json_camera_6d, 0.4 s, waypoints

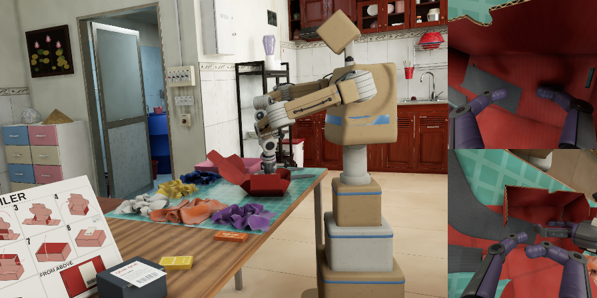R 222 73 1871, 14 97 -19, -21 -15 -96, 0, tips 0 1 146, 0 11 108. L 212 176 1790, 11 87 49, -13 50 -86, 44, tips 0 30 131, 0 -31 131. Base. Camera 1287, -7 -98 -16
{"right": {"position": [0.222, 0.073, 1.871], "rotation": [0.967, -0.173, -0.188, -0.215, -0.155, -0.964], "gripper": 0.000, "thumb": [0.000, 0.001, 0.146], "index": [0.000, 0.011, 0.108]}, "left": {"position": [0.212, 0.176, 1.790], "rotation": [0.985, -0.033, -0.171, -0.132, 0.499, -0.856], "gripper": 0.044, "thumb": [0.000, 0.030, 0.131], "index": [0.000, -0.031, 0.131]}, "base": [0.000, 0.000, 0.000]}

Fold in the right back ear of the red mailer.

{"right": {"position": [0.163, 0.060, 1.960], "rotation": [0.987, 0.037, -0.155, -0.127, -0.402, -0.907], "gripper": 0.000, "thumb": [0.000, 0.001, 0.146], "index": [0.000, 0.011, 0.108]}, "left": {"position": [0.213, 0.183, 1.792], "rotation": [0.984, -0.037, -0.174, -0.130, 0.523, -0.842], "gripper": 0.047, "thumb": [0.000, 0.034, 0.133], "index": [0.000, -0.030, 0.131]}, "base": [0.000, 0.000, 0.000]}
